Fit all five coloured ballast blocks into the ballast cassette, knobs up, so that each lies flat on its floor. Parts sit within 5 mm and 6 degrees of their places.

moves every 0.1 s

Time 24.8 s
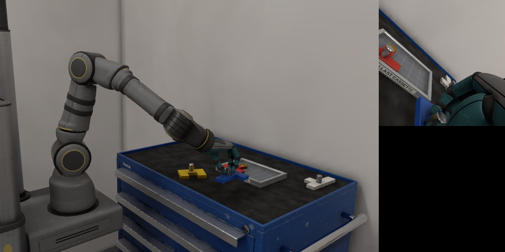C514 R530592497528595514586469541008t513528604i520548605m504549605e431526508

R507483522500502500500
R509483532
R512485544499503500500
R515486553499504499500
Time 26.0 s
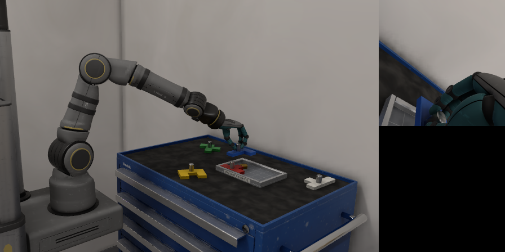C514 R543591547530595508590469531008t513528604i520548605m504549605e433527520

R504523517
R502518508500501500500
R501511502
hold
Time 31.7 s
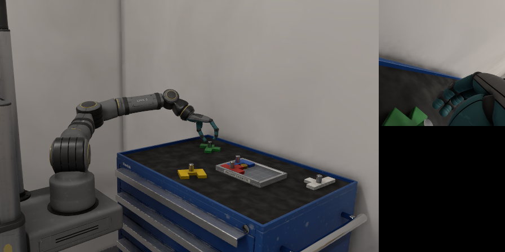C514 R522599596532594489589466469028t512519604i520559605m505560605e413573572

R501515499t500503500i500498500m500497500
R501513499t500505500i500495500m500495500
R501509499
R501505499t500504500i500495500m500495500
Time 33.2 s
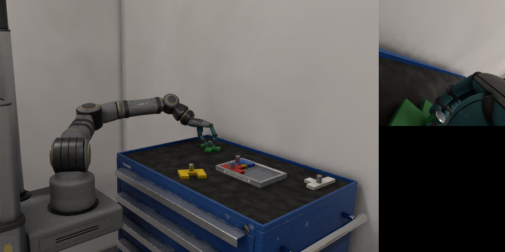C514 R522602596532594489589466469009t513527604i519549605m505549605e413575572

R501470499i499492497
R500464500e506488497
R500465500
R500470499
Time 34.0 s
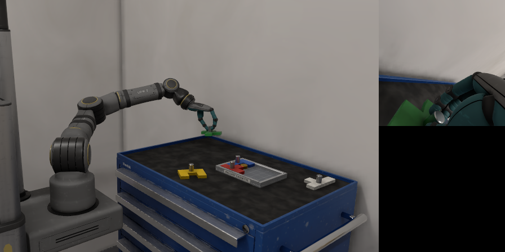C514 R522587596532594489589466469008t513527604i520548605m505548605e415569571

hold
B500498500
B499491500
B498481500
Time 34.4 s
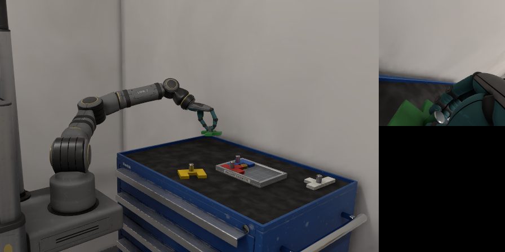C514 R522587596532594489589466469008t513527604i520548605m505548605e416569570

R502498497 B497470499
B496460499
B495450499
B494443500
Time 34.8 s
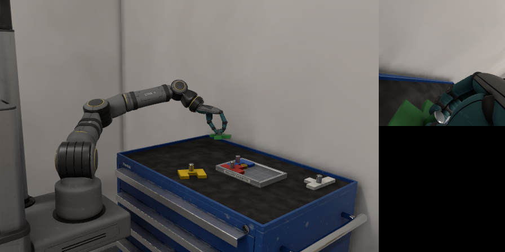C514 R532587583532594489589466468008t513527604i520548605m505548605e425569557

B493437499
B492432499
B492428499
Rt500516494 B492426499
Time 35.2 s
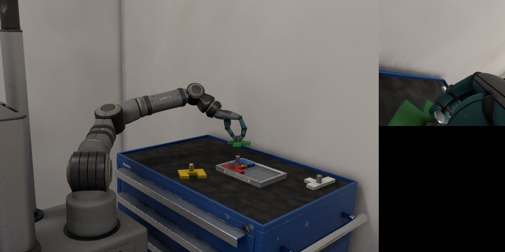C514 R547587561532594489589466468008t513527604i520548605m505548605e440569535

B493426499
B493428499
B493432499
B493437499
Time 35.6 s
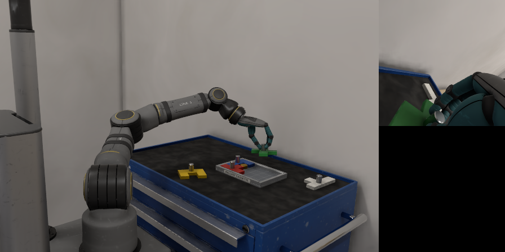C514 R564587536532594489589466468008t512527604i520548605m505549605e457569512

B494443500
B495450500
B496459500
B497470499
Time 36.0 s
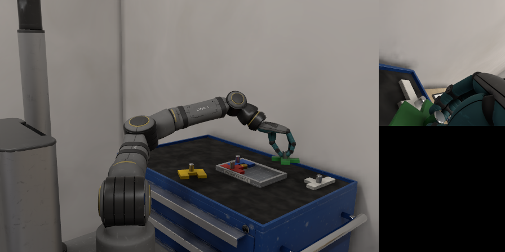C514 R577587519532594489589466468008t512527604i520548605m505549605e469569495

B498480499
hold
hold
hold
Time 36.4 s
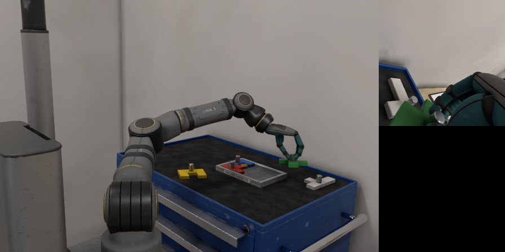C514 R580587515532594489588466468008t512527604i520548605m505549605e473569490

hold
hold
R498498500501494500500
R495498501501487500500
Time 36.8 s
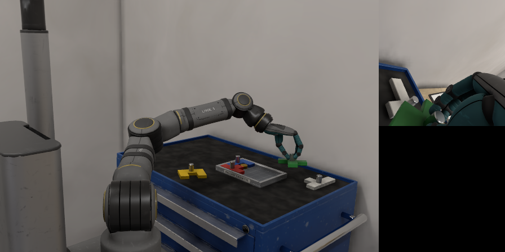C514 R579587515532594489589466469008t512527604i520548605m505549605e472569490

R492498502501480501500
R491498502501478501500
R491499503501476501500
R492500503501476501500
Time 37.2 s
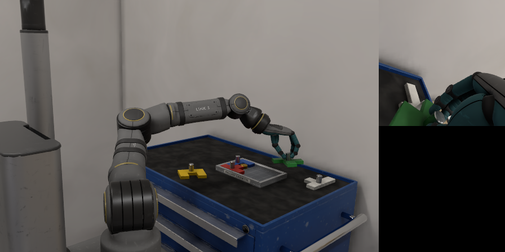C514 R576587517533595498594467491008t512527604i520548605m505549605e464560487

R492500503502476501500
R492500502502476501500
R492500502501476501500
R492500502501476501500
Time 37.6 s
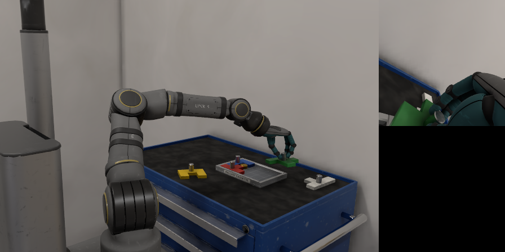C514 R573588518531595509593468518008t512527604i520548605m505549605e463546477

R492501502501476502500
R492501503501476502500
R492501503501475502500
R492500504501475502500
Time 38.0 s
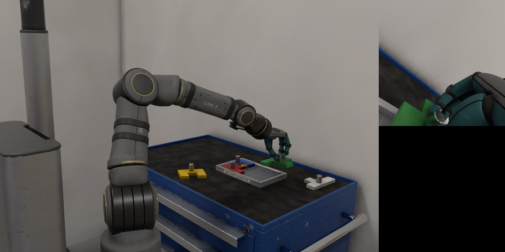C514 R570589520525595517585470544008t512527604i520548605m505549605e471532461

R492499503501475502500
R492498503501476502500
R492499503500476501500
R492500504500476502500
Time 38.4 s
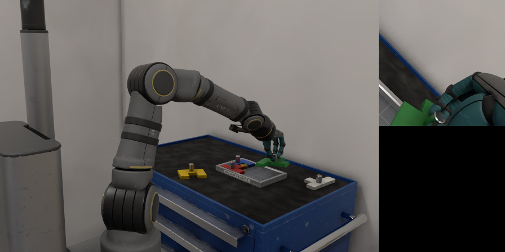C514 R567590521518596523569471566008t512527604i520548605m505549605e482527448

R493500504501475502500
R493501504501475502500
R493501504501475502500e513506509
R493502504500475502500
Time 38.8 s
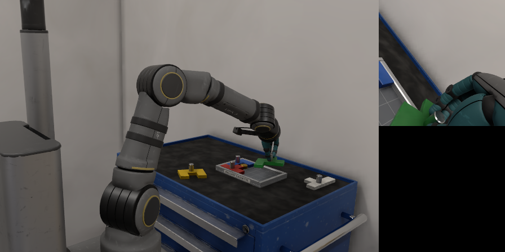C514 R564590523509596527548472583008t512527604i520548605m505549605e487528448

R493502505500475502500
R493502504499476502500
R492502504499476502500
R492502504499476501500
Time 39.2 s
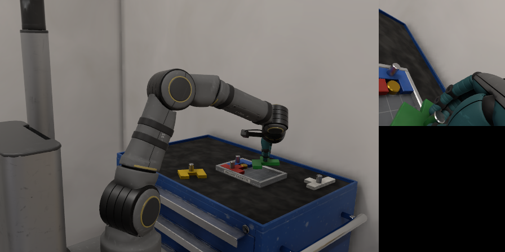C514 R561591524499596527522474594008t512527604i520548605m505549605e492532452

R493503504500476501500
R493503505500476502500
R493503504499476502500
R492503505499476502500
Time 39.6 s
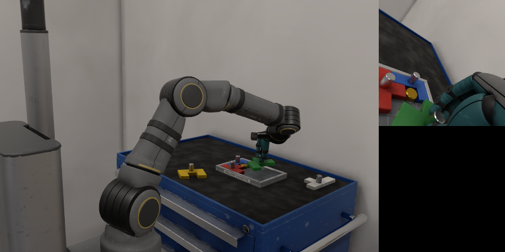C514 R558593526490596525495474597008t512527604i520548605m505549605e499536456

R492503505499476501500
R492504505499476501500t503516495
R492505504499476501500
R492506504499476501500
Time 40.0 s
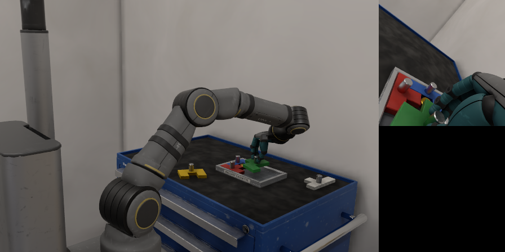C514 R555594528482596519468476591008t512527604i520548605m505548605e506543461

R494507504499480501500
R495507503499485501500
R497505502499491500500
hold
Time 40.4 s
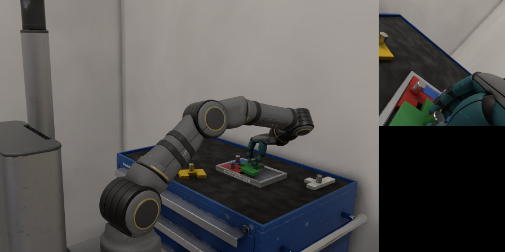C514 R553597529478597514450477583008t512527604i520548605m505548605e511550464

hold
hold
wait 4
R500497500
hold
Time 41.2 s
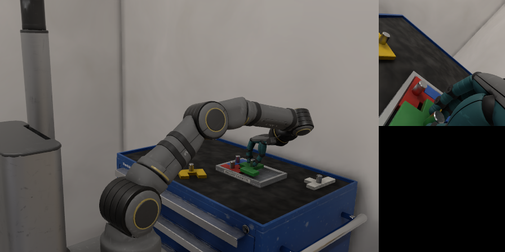C514 R553597529479597514449477583008t512527604i520548605m505548605e511551464

hold
Rt502517494m500493497
R500499499
R499499499499500500500
R498499499496499500500
R498500499494499499500
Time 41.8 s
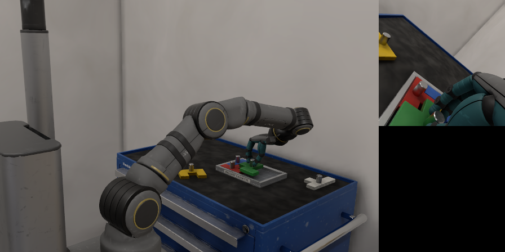C514 R552597529479597511448479583008t512527604i520548605m505549605e511551464

R499502500
R500505499
R500506499
R500507499
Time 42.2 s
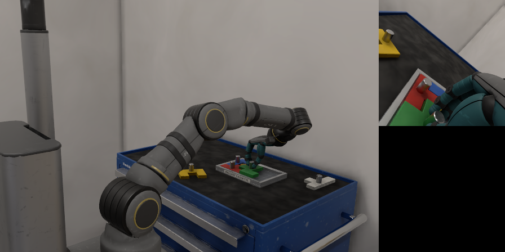C514 R552600529479598508448482583008t512527604i520548605m505549605e511552465

R500506499
R500505499
hold
hold
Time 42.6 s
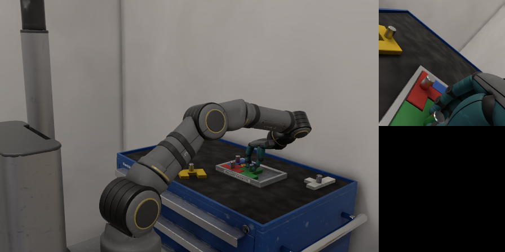C514 R552601529479598508448482583009t512527604i520548605m506549605e511552465

hold
R500499500t501513496i499495499m500495498
Rt500504499i500498500m500498500
Rt500499500i500501500m500501500
R500499499t500499500m500501500
Rt500499500i500502500m500502500
Rt500498500i500503500m500503500
Rt500496500i500505500m500504500
Ri500504500
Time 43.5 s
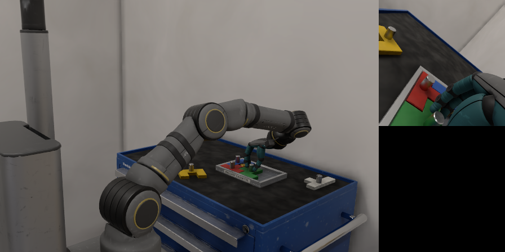C514 R552601529479598508448482583018t512523605i520553605m505553605e511552465

Rt501499500i500503500m500503500
R500498500i500502500m500502500
R499492500m500502500
R497483500t500499500i500502500m500502500
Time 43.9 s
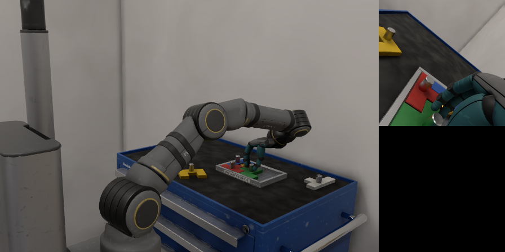C514 R552600529479598508448482583021t513522605i520555605m506556605e511552465

R490473500501501500500t500497500i500504500m500504500
R481466500502503500500i500504500e478475494
R464467501504505499500e462461488
R449474502506507498500
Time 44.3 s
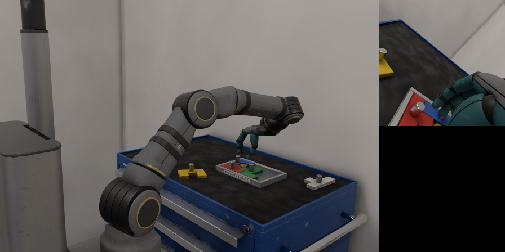C514 R544590529480597512451480585027t512520605i520559605m506559605e505544463

R437486502507508498500
R433497501507509498500
R433507501507509498500
R437514501506509498500
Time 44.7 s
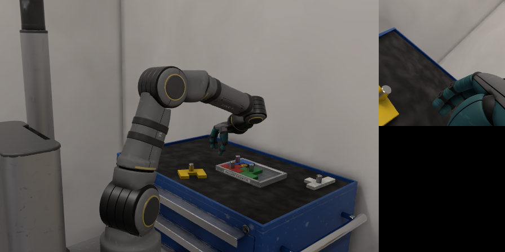C514 R521589530485596523460473588027t512519605i520559605m506559605e487529450

R444518501505508498500
R454519500504506499500
R467517500503504499500
R480515500
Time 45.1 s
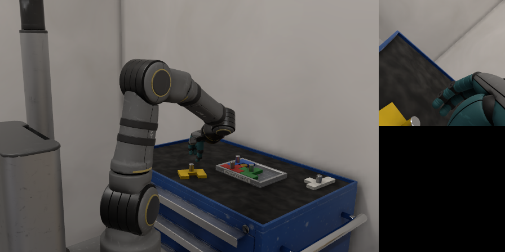C514 R506595530489595529466469589027t513519605i520559605m506559605e479525440

R490510500501501500500
hold
hold
hold
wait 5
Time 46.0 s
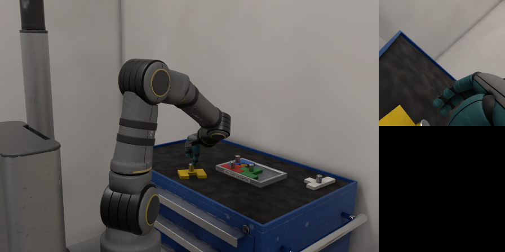C514 R504597530489595529466469589027t513519605i520559605m506559605e479525439

R501505500
R501510501
R501515500
R501515500t500504500i500498500m500497500
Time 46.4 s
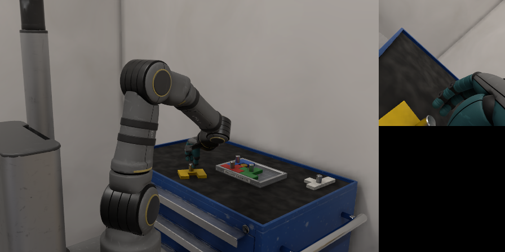C514 R504600530489595529466469589027t513519605i520559605m506559605e479525440

R500513500t500506500i500496500m500495500
R500509500t500506500i500496500m500495500
R500505500t500505500i500496500m500495500
Rt500505500i500496500m500495500
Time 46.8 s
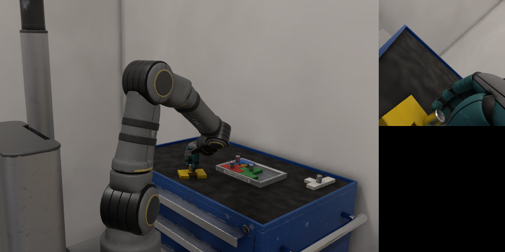C514 R504603530489595529466469589016t513525605i520555605m506553605e480526442

Rt500501500i500495500m500495500
Rt500499500i500495500m500494500
Ri500495500m500499500
Rt500504499i500499500m500498499
Rt501512497i499497499m499496498
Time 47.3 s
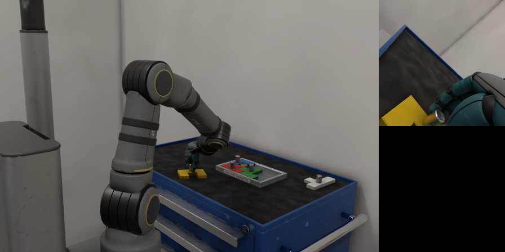C514 R504603530489595529466469589011t513526605i520551606m505550606e480526442

Rt502518494i498495497m499493496
R501498500
R501495500t501513496i499494498m500494497
R501490500
R501485499t501513496i499493498m500493497
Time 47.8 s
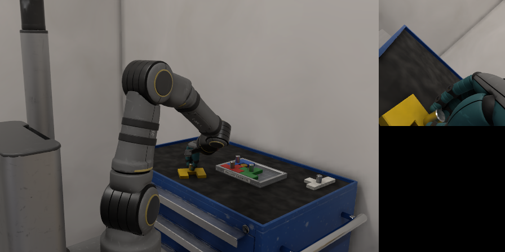C514 R504602530489595529466469589009t513528604i520551605m505549605e480526442

R501481499t501515495i499492498m500492497
R501478499t502517494i498492497
R500477499
R500480499
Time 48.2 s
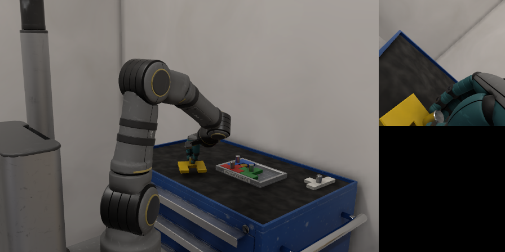C514 R504596530489595529466469589008t513528604i520550605m506548605e478525439

R500487500
hold
R501497500
hold
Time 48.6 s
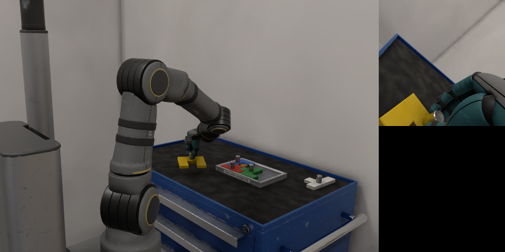C514 R504593530489595529466469589008t513528604i519550605m506548605e478525437

hold
R506493500499503500500
R512487501499506499500
R523483502498512499500
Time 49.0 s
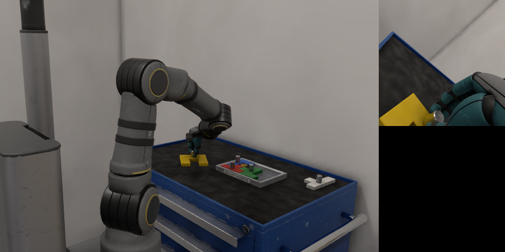C514 R506591530490595529470470590008t513528604i519550605m506548605e478524437

R531483503497516500500
R539485504496520500500
R542488504496521500500
R543490504496522500500
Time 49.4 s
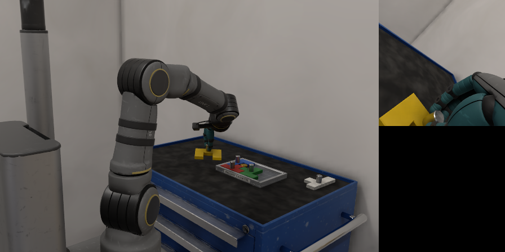C514 R519586532497597526491474596008t513528604i519550605m506548605e478525437

R544492504496522500500
R544494505496522501500
R544496505496522501500
R543498505496523501500t501518494
